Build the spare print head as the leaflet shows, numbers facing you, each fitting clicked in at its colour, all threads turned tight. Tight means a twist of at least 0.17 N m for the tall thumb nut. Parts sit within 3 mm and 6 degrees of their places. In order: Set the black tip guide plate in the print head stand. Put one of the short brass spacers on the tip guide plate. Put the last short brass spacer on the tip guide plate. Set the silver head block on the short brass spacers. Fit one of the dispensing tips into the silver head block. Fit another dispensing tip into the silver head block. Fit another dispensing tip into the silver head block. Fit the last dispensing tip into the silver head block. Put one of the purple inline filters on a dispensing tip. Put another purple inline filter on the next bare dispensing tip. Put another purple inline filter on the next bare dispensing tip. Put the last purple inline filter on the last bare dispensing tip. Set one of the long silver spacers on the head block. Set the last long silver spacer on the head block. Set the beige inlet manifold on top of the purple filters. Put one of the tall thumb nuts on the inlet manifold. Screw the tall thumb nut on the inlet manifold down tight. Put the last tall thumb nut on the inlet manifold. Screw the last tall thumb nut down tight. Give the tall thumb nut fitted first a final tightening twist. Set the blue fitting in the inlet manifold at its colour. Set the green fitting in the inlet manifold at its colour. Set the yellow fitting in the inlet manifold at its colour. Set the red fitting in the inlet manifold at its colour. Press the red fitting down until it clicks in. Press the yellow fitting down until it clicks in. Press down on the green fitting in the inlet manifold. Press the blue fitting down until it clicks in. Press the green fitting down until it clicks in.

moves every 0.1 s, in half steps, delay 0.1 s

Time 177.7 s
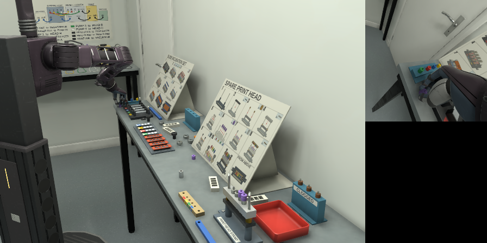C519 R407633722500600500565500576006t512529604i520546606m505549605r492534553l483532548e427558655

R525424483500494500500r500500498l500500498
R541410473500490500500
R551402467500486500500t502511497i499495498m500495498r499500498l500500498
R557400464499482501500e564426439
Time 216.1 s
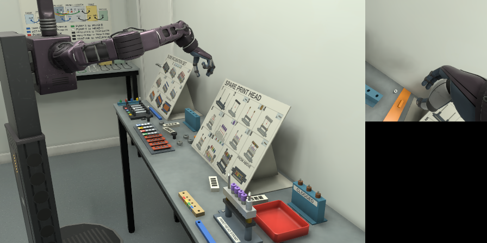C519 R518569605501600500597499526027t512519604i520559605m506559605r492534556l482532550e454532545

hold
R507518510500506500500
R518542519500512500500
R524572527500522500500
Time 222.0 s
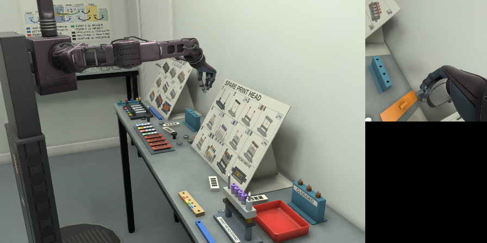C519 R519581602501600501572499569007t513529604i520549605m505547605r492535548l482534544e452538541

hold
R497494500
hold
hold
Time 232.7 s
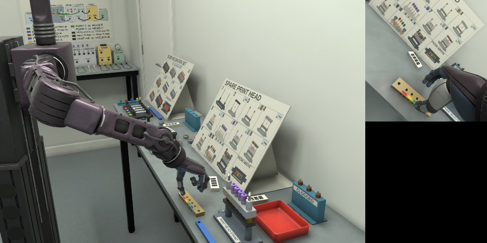C519 R502625470501600500591500541041t512513605i520566606m506566605r492534555l482533550e429549433

hold
hold
hold
R500514506
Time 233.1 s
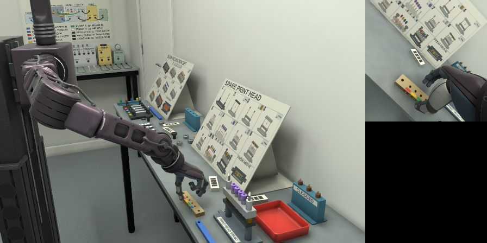C519 R501628469500600500591500541041t512513605i520566606m506566605r492534555l482533550e429549433

R500528506
R500534506
R500526503
R500516503
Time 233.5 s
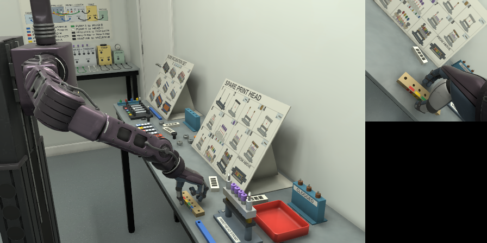C519 R501633470500600500591500541041t512513605i520566606m506566605r492534555l482533550e431551434

hold
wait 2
Rt501505500i500494500m500495500
hold
Rt500505500i500494500m500495500
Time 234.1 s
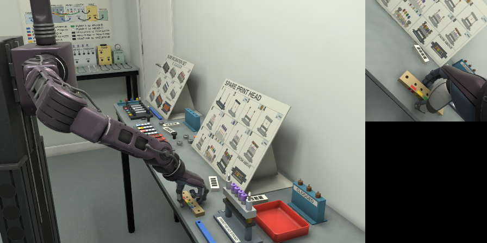C519 R501634470500600500591500541036t512515605i520563606m506563605r492534555l482533550e432552435

Rt500505500i500494500m500495500
Ri500494500m500495500
Rt500505500i500494500m500495500
Rt500505500i500493500m500495500
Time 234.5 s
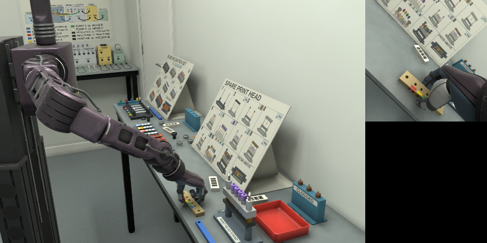C519 R501634470500600500591500541025t513520605i520557606m506558605r492534555l482533550e432552435

Rt500500499i500499500m500494500
Rt501509498i499494498m499496498r500500499
Rt502519495i498491497m499494497r500500498l500500498
Rt503526492i498489496m499492496r500500497
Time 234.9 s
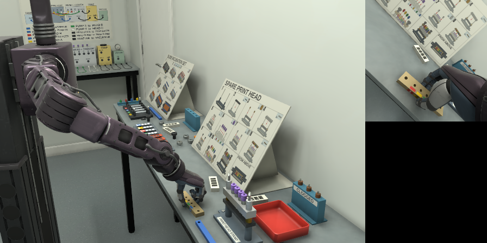C519 R501634470500600500591500541023t512519605i520554606m506554606r492534555l482533550e432552435

Rm500491496
R499490501i499487496m500490496r500500498l501500498
R499472501t502524492r500500498
R499446501i498487496r500500498l501501498
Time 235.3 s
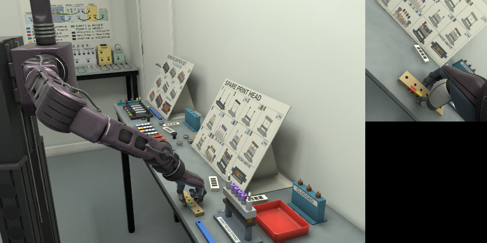C519 R501634470500600500591500541021t513521605i520554606m506555605r492534552l482533547e432552435

R501422501
R503404497500502500500r500500498l500500498
R509392492
R518392484501502501500
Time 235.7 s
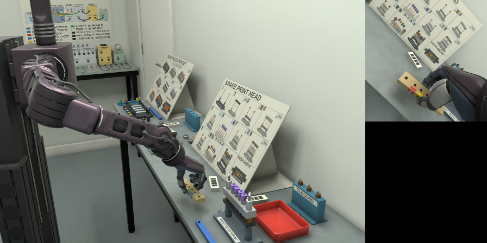C519 R502620469500600499592500540021t512521605i520554606m506555605r492534550l483533545e427548432

R528396474500502500500r500501498l500501499
R540406461500504500500
R552424447500506500500
R565442435500506500500
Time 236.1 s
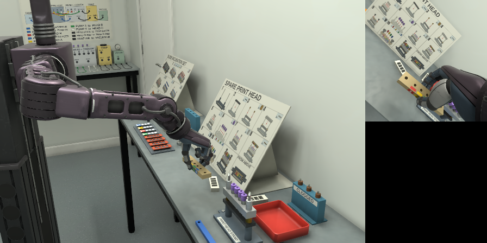C519 R507600464500600500592500538021t512521605i520554606m506555605r492534548l482534544e425544431

R573458428500506500500
R573474428
R568490432499504499500
R558504442
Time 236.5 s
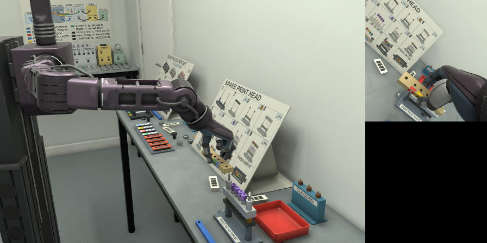C519 R520592451500600501594500535021t512521605i520554606m506555605r492534548l482534544e433542435

R543518455
R528526472
R515528484
R505520493
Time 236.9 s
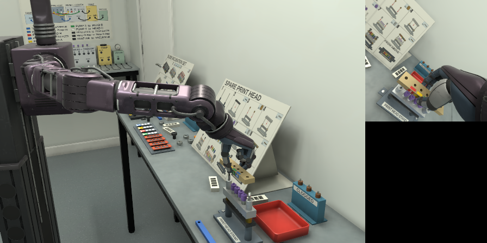C519 R530594441500600501594500534021t512521605i520554606m506555605r492534548l482534544e443544442

hold
R497502503
hold
R497498503
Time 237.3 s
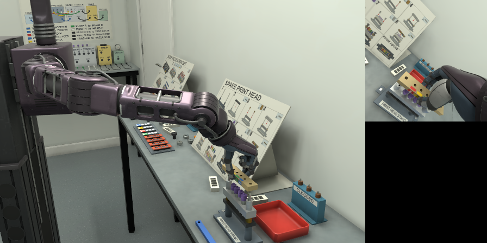C519 R531597440500600500594500534021t512521605i520554606m506555605r492534548l482534544e445546443

R497498503500502500500
R499500501500504500500
R499504501500506503500
R497508503
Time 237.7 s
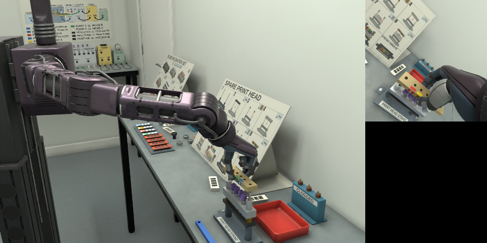C519 R531598440500600500595500533021t512521605i520554606m506555605r492534548l482534544e444546443

R497512503e503500500
R497514503e500502500
R499514501e501504501
R497516503
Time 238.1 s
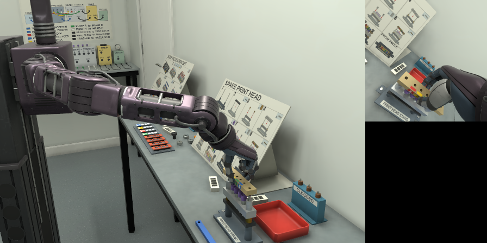C519 R531600440499600500595501531021t512521605i520554606m506555605r492534548l482534544e445546444

R499516501t504524492r500501499l500501499
R497516503
R497516503
hold
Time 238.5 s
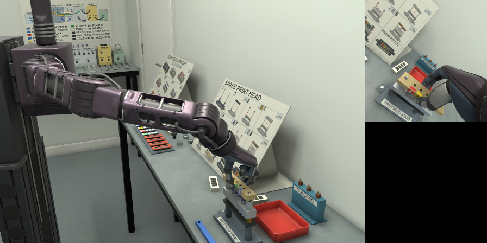C519 R531604440499600500595501531021t512521605i520554606m506555605r492535547l482535543e446548444

hold
hold
Rt502513497i499494498m499495498
Rt500499500i500499500m500499500
Rt500498500i500502500m500502500
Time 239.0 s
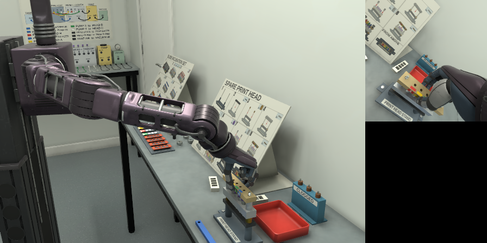C519 R531605440499600500595501531021t513521605i520554606m506555605r492535547l482535543e446549444

Rt500496500i500504500m500504500
R499500501t500493500i500511500m500509500r500500501l500500501
Ri500509500m500508500r500498503l500498504
Rt500497500i500505500m500505500r500499505l500499503
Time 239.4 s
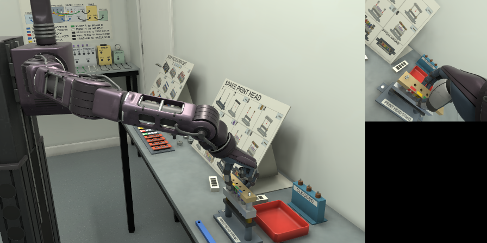C519 R531605440499600500595501531030t512517605i520559606m505559605r492535547l482535543e446549444

Rl501498503
Rt500501500r500500502l500499504
Rr500500502
hold
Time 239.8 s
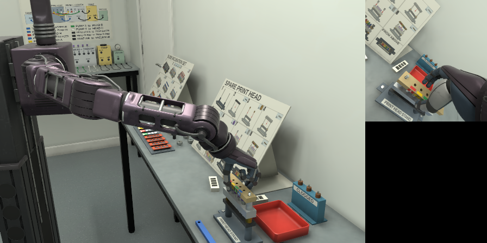C519 R531605440499600500595501531038t512514605i520565606m506564605r492534552l482533547e446549444

Rr500500502
Rl501500501
Rr500500502
R497488503
R497470503
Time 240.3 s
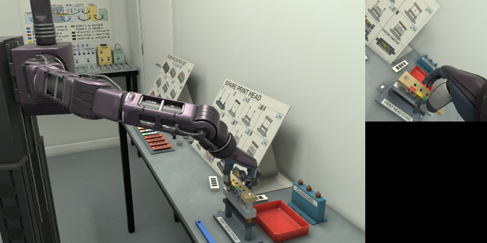C519 R531605440499600500595501531038t512514605i520565606m506564605r492534555l482532550e446549444

R497456506
R497452508
R490458525
R484464547500494500500
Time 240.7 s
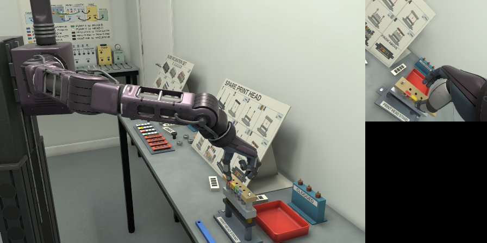C519 R531597441499600500595501531038t512514605i520565606m506564605r492534555l482532550e445546443

R477472575500488500500e477474483
R473482598500480500500e481478488
R468492613500476500500e486484491
R466498620500472500500e493492495
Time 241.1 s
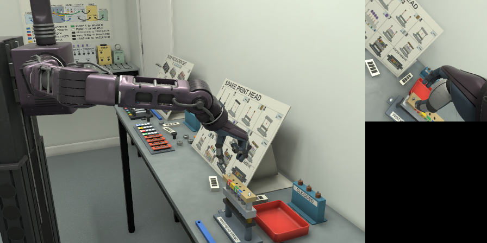C519 R526593456499600500592501540038t512514605i520565606m506564605r492534555l482532550e441541441

R466502620501470499500e500496500
R466506620501466499500e510494507
R466508620501464501500e518498514
R466508620501464501500e526500520
